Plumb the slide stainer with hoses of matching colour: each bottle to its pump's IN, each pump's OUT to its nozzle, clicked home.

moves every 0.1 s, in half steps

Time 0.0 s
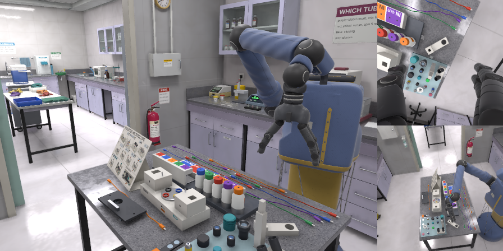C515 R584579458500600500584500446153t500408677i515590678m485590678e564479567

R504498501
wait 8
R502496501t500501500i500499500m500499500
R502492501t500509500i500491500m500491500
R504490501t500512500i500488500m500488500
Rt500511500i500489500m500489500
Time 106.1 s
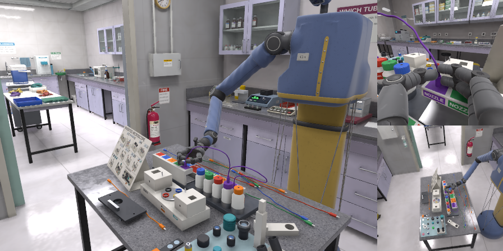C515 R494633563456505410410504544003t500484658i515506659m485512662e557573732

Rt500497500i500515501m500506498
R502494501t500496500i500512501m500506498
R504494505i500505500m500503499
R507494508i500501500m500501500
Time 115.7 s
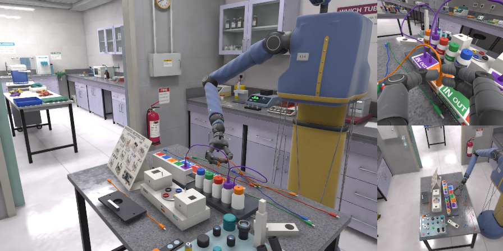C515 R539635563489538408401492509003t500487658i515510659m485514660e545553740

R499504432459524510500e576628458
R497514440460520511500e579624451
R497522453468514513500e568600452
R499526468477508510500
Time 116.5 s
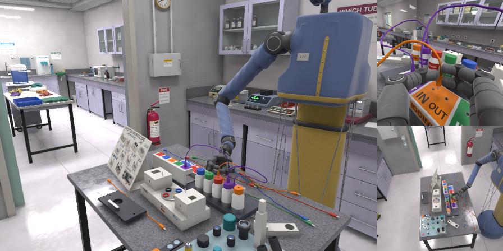C515 R537640547474505404404489526003t500487658i515510659m485514660e563583726

R503498499500502500500
R503496499
hold
hold
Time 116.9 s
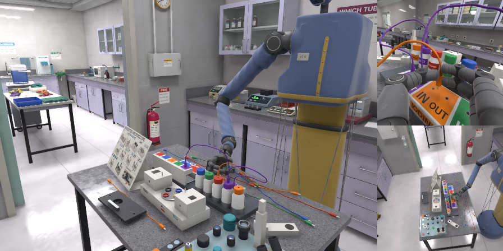C515 R537640547473505404404489527003t500487658i515510659m485514660e564583726

hold
R509500496
R515502492
R515504492
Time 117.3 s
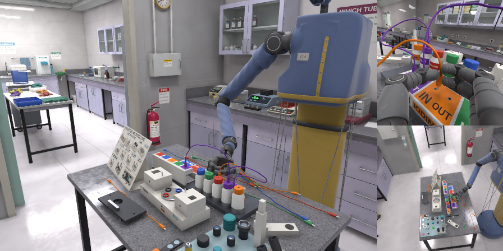C515 R539641546473505404404489527003t500487658i515510659m485514660e565584726

R510506494
R505504494
R503502495
R502502496
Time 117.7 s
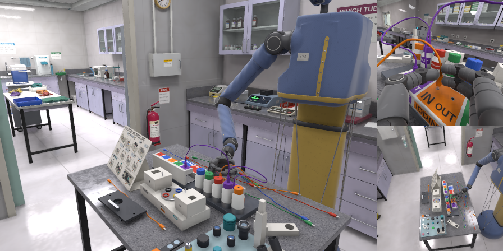C515 R539642545473505404404489527003t500487658i515510659m485514660e566586724

R501502498
R501502498
R500502496
hold
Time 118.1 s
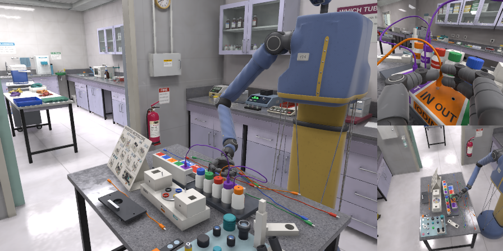C515 R539643544473505404404489527003t500487658i515510659m485514660e566587723

R502502496
hold
hold
hold
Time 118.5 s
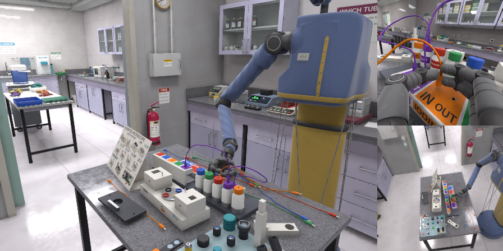C515 R539643544473505404404489527003t500487658i515511659m485514660e566587723

hold
hold
R503502504t500510494i500493497m500490496
R503506508t500512492i500492495m500488494
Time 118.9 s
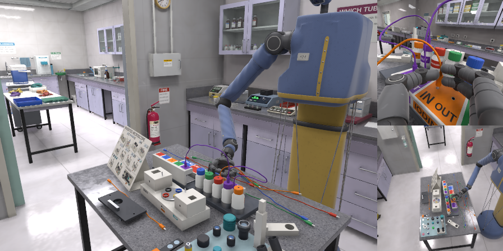C515 R539643544473505404404489527003t500487659i515510659m485514660e566587723

R503510508t500513492
R502510505i500492496m500488494
hold
R504506502
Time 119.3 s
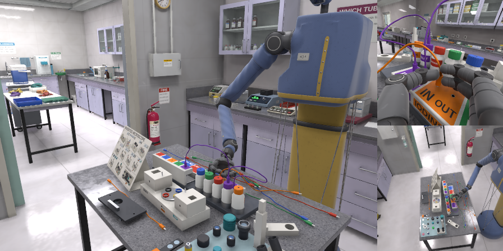C515 R539644545473504404404489527002t500487659i515509658m485513660e566587723

hold
hold
hold
Rt500514492m500487494
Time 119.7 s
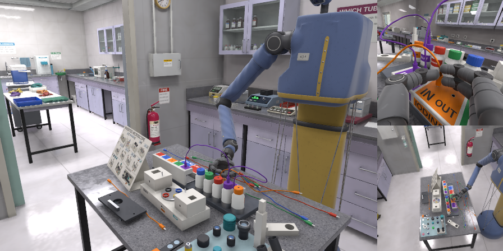C515 R539644545473504404404489527002t500487659i515508658m485513660e567587723

R501504503
hold
Rt500514491i500492496
hold
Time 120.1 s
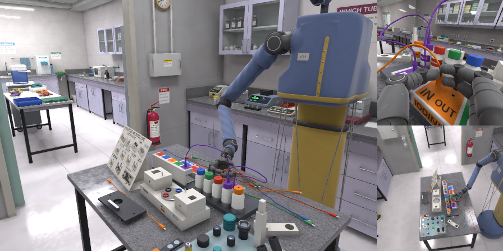C515 R539644545473504404404489527002t500487659i515509659m485513661e566587724

hold
R502510501
R502518501
R503524504
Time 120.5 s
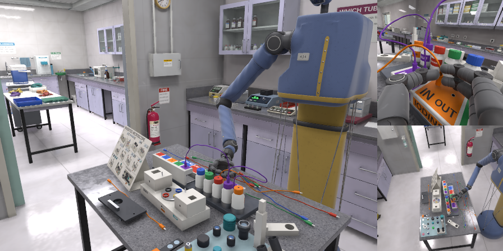C515 R539645545473504404404489527001t500487659i515509659m485513661e567587723

R503526504
R501520503501500498500
hold
R502520505
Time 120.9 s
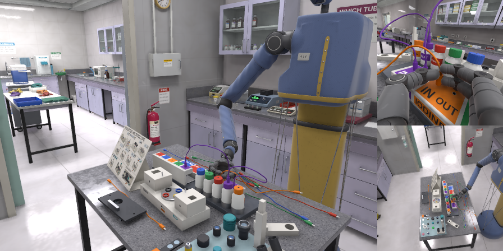C515 R539646545473504404404490527001t500487659i515508659m485513661e567588723

R502518505
R503508504e492494503
R501498503
R501496503
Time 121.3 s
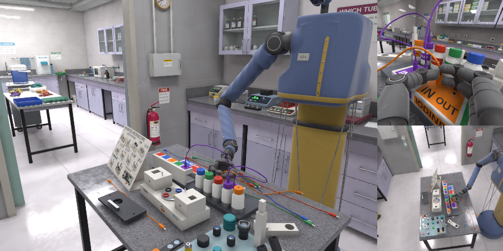C515 R539646545473505404404490526001t500487660i515508659m485513661e566587723

hold
hold
hold
hold
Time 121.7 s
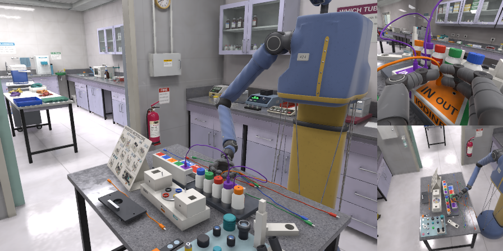C515 R539646545473505404404490526001t500487660i515508659m485513661e566587723

hold
hold
hold
hold
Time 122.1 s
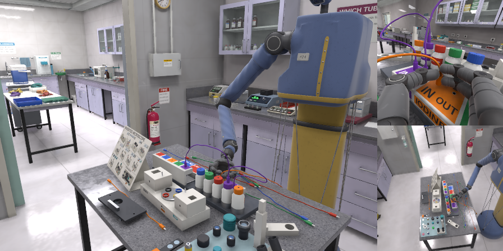C515 R539646545473505404404490526001t500487660i515508659m485513661e566587723

hold
hold
hold
hold
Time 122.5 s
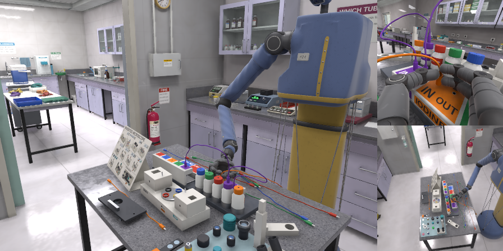C515 R539646545473505404404490526001t500487660i515508659m485513661e566587723

hold
hold
hold
hold
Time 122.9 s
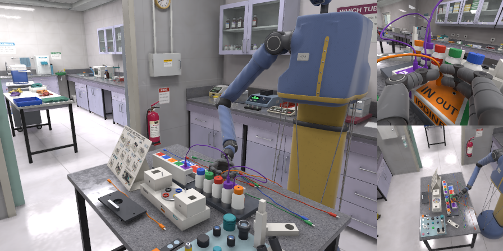C515 R539646545473505404404490526001t500487660i515508659m485513661e566587723

hold
hold
R502498501t500513491i500494496m500488494
Rt500506495i500500498m500494496
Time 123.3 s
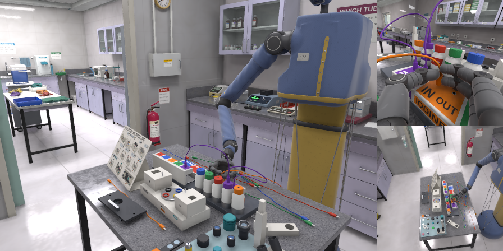C515 R539646545473505404404490527001t500487660i515508659m485513661e566587723

Rt500497499i500507501m500502499
R502496501t500494500i500509501m500504500
Rt500494500i500509502m500505500
R502496501t500495499i500505500
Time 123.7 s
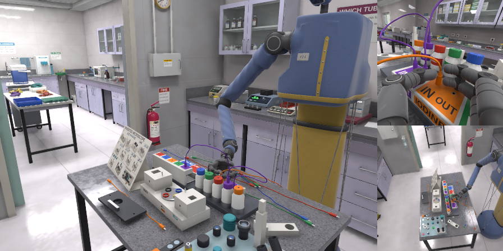C515 R539646545473505404404490527013t500482659i515517660m485517660e566587723

R504494505t500498499i500502500m500502500
R507494508
R508492515t500501500
R509486522500498500500t500497500i500504500m500504499
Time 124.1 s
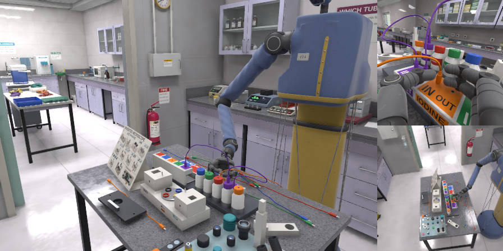C515 R540644548473505404404490526015t500481658i515518660m485518660e566586725

R510482528500490500500t500494500i500507500m500507500
R514478530500482500500m500506500
R519474532498470499500
R527470534498460499500
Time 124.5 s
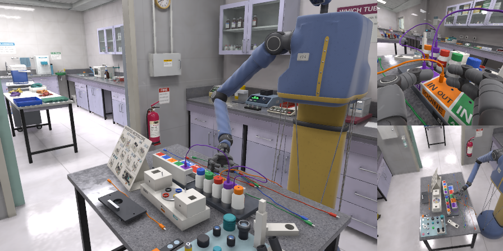C515 R543640555489505401401490510027t500475658i515524660m485524660e560577731

R536468535503456499500
R542468531510456498500
R549468523516456499500
R555470515520456501500e429418493
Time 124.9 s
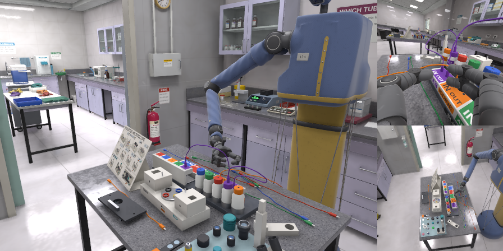C515 R553634561520513403403492479028t500475658i515525660m485524660e546560735

R557474507522458505500
R559476504525458508500
R563476496525458508500
R563480492526458511500
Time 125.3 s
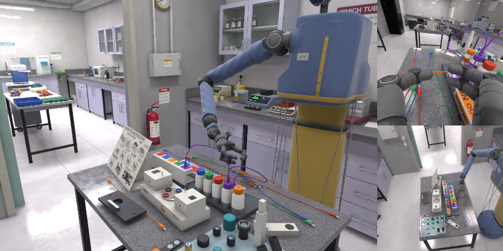C515 R567630561545531416413493451028t500474658i515525660m485524660e534548731

R566482487525458513500
R566482482526460516500
R568484477525460517500
R567486474524460519500
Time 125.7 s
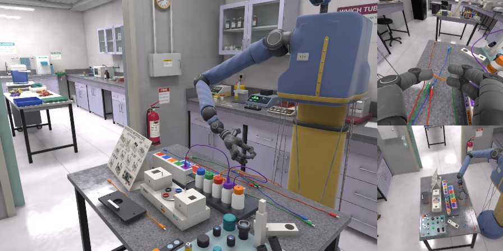C515 R581628558561549438431495428028t500474658i515525660m485524660e526547717

R568488472522458523500
R567488471521458524500
R568490470520460526500e465512363
R568492470519460528500e469508351
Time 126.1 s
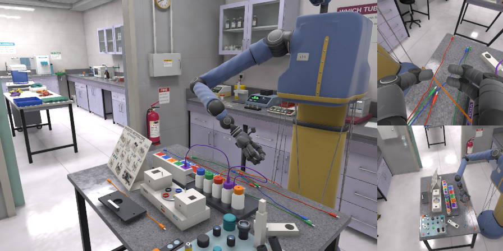C515 R594627553564568465455496411028t500474658i515525660m485524660e519551692

R565494471517460532500
R565496471515460532500
R564496472514462534500
R562498476512466538500e502492336
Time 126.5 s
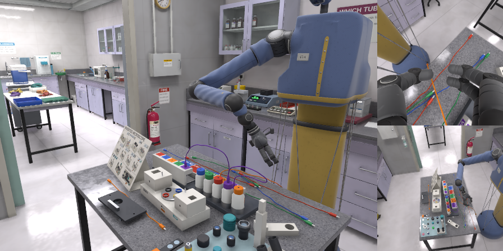C515 R607628549553584489482498402028t500474658i515525660m485524660e517552659

R561502482508472540500e498466339
R556504488508482540500e496442343
R543506495507500535500e496432369
R530510502506518528500e496436403
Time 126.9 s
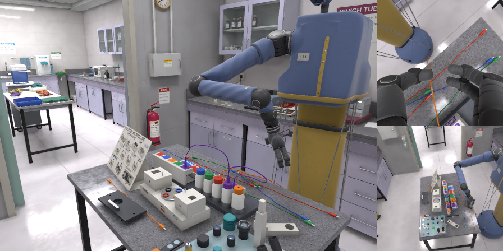C515 R616630547529596496488500401028t500474658i515525660m485524660e516543628

R518512505502524517500e494448443
R509510505502522505500e491462478
R505504503502514501500e493480496
hold
